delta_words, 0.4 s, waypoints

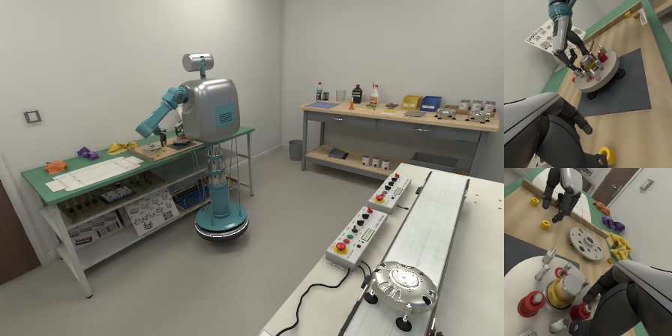R -666 659 2267, 0 100 0, -95 0 -32, 17, tips 15 24 125, 15 70 126, 7 42 70. L -748 665 2039, 0 100 1, -2 1 -100, 21, tips 15 -22 124, 16 -72 125, 6 -44 74. Base. Camera 739, -2 41 91, 100 4 0

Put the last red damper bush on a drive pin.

R left 5 up 30 away 5 tipaway 0 open 2t500498500i500502500m500500503 L right 0 ccw 1 close 1t500500500i500500500m499500499 B500500500
